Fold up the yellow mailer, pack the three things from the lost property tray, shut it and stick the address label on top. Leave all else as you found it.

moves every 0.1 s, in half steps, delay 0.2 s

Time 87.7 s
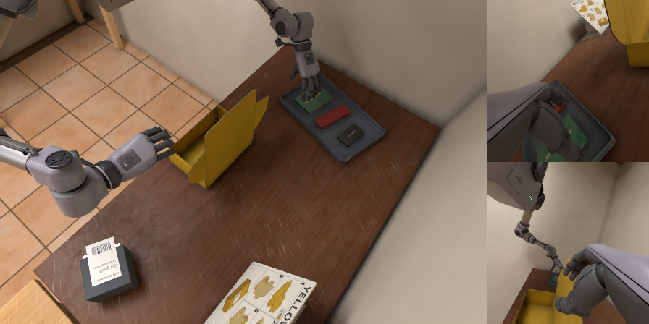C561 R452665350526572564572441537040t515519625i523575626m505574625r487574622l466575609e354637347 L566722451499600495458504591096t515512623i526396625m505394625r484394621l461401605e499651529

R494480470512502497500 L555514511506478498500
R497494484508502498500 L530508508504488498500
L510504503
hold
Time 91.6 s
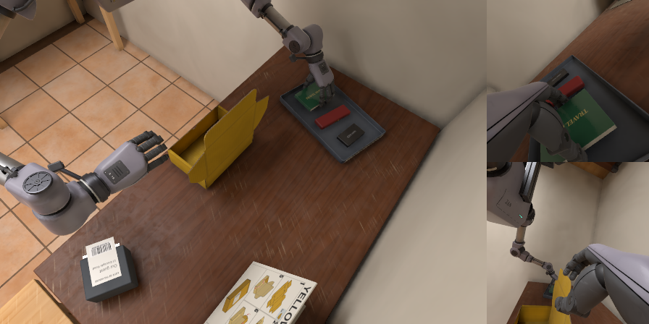C561 R451657343529564571571436529040t515519625i523575626m505574625r487574622l466575609e355632342 L581733453501600500440500580086t515502625i525401626m505401626r485402622l462408608e503660515

hold
hold
hold
hold
L480482495500512500500
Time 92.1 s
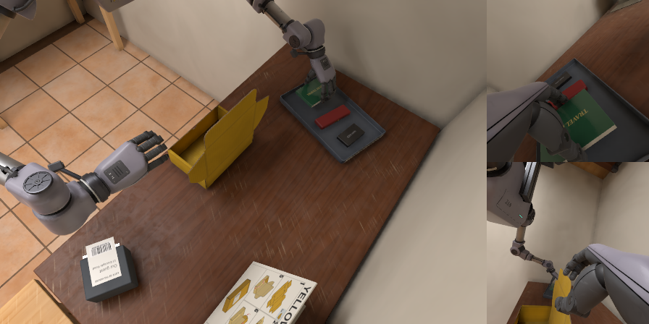C561 R451657343529564571571436529040t515519625i523575626m505574625r487574622l466575609e355632342 L581729454500600500440500580086t515502625i525401626m505401626r485402622l462407608e504658518

L456466492500524500500
L433464488500532500500
L417468483500536502500
L407474481500538502500
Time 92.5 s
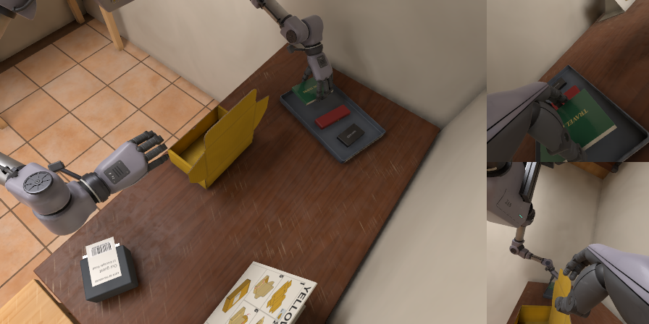C561 R451657343529564571571436529040t515519625i523575626m505574625r487574622l466575609e355631342 L575724452501600501450500587086t515502625i525401626m505401626r485402622l462407608e503656522

L409480483500538502500
L405480481500538502500
L405482481498538502500t502483502i500511502
L405484481498538502500
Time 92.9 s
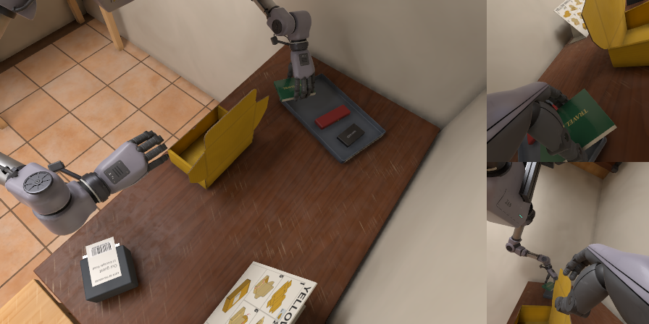C561 R451657343529564571571436529040t515519625i523575626m505574625r487574622l466575609e355632342 L555719448501600501477499597086t515502625i525401626m505401626r485402622l462407608e497652528

L405486481500538502500
L405488481500538502500
L405488481500538502500
L405490481500538502500
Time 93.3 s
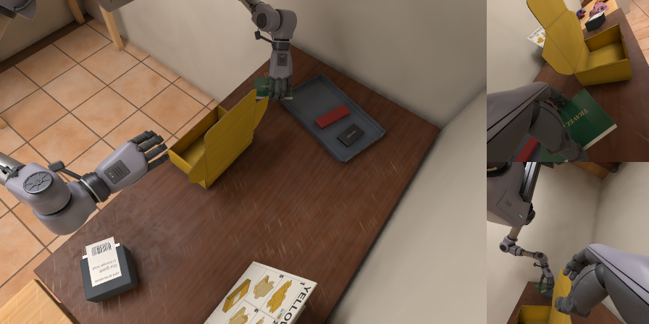C561 R451657343528564571571436529040t515519625i523575626m505574625r487574622l466575609e355632342 L534716444501600500505500600086t516503626i525401626m505402626r485402622l462407607e486654528

L405494481500538502500
L407498481500538502500t499483502i500511502
L407502481500538502500
L425512484500532500500
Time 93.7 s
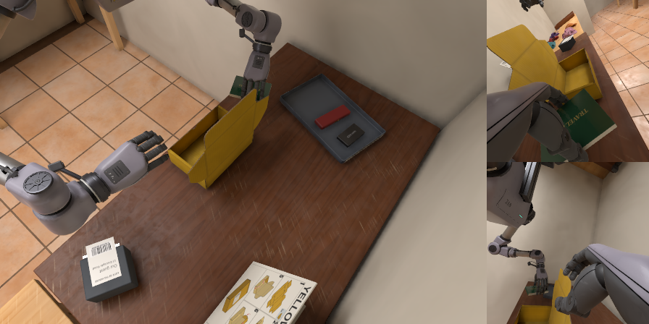C561 R451657343528564571571436529040t515519625i523575626m505574625r487574622l466575609e355632342 L514714440501600500533500594086t516503626i525401626m505402626r485402622l462406607e469659519

L447518487502524500500
L472514494502514502500
L490504497
hold
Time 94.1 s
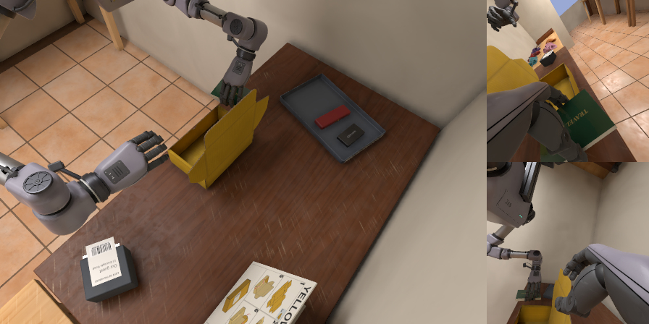C561 R451657343528564571571436529040t515519625i523575626m505574625r487574622l466575609e355632342 L499717437501600500553500585086t515503625i525401626m505402626r485402622l462406607e450662502

hold
B500499499
B504492493
B511479483
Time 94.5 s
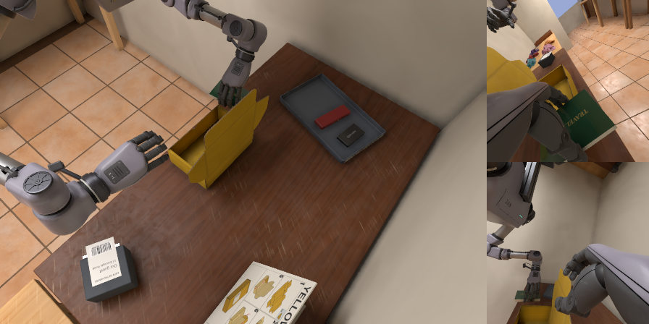C561 R451657343529564571571436529040t515519625i523575626m505574625r487574622l466575609e355632342 L499717437500600500553500585086t515503625i525401626m505402626r485402622l462406607e449662501

B518466472
B523457463
Lt502483502i500511502r500505501 B525454460
B523457463
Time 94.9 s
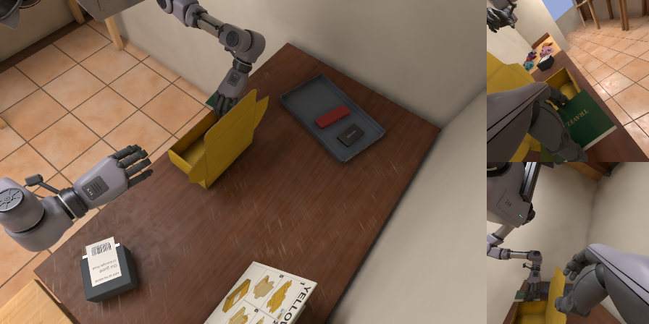C561 R441658330533564569573436525040t515519625i523575626m505574625r487574622l466575609e348632337 L495717422500600500559500581086t515503625i525401626m505402626r485402622l462406607e449662491

B518466471
Li500511502r499503500 B511479482
hold
hold
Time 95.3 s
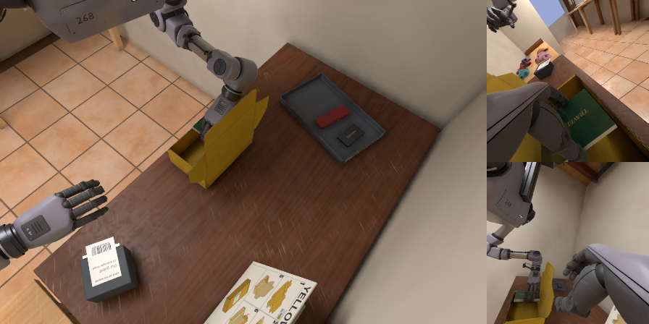C561 R423657311540564565575436517040t515519625i523575626m505574625r487574622l466575609e330631327 L486717396500600500567500575086t516503625i525401626m505402626r485403622l462406607e448662469

L503498514t500483502i500511502r499504501 B500500500
L499500516i500511502r499505501
L502516506i500511502r499504501
L508536500t500484502i500511502r499503500
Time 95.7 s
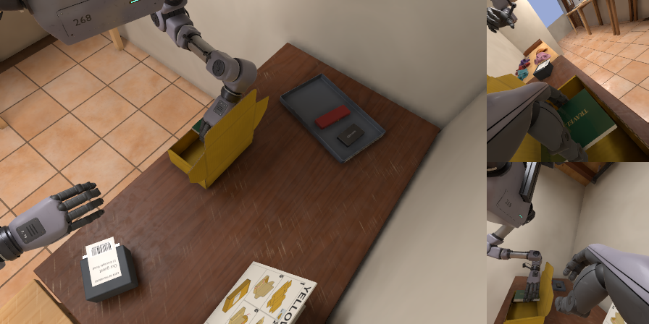C561 R423658311540564565575436516040t515519625i523575626m505574625r487574622l466575609e328632326 L486717397500600501567500574086t516503625i525401626m505402626r485403622l462406607e448661468

L508562496i500511502r499503500
L502582498i500511502r499503500
L500574500i500511502r499504501
L500554500i500511502r499504501
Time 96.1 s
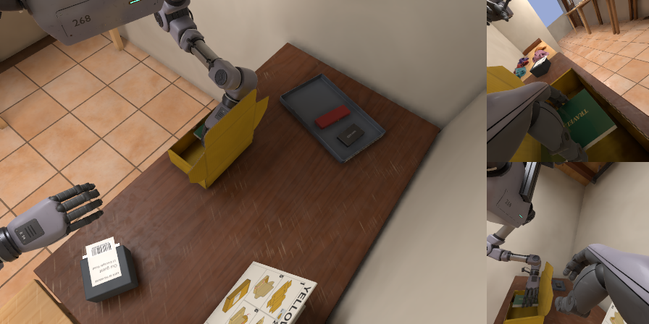C561 R423657311540564565575436517040t515519625i523575626m505574625r487574622l466575609e328632326 L487728397500600501567500574086t515503625i525401626m505402626r485403622l462406607e451662469

L500538500i500511502r499504501
L500524500i500511502r499503500
L500512500i500511502r499503500
L500506502i500511502r499503500
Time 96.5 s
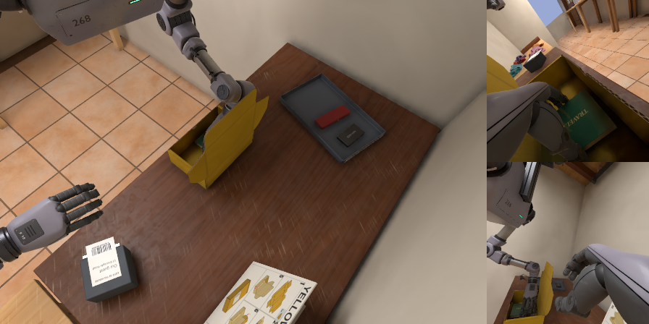C561 R422657311540564565575436517040t515519625i523575626m505574625r487574622l466575609e328632326 L487739397500600501567500574086t515503625i525401626m505402626r485403622l462406607e453663467

Li501511502r499504501
Li501511502r499504501
L500504500i501511502r499504501
Li501511502r499503500
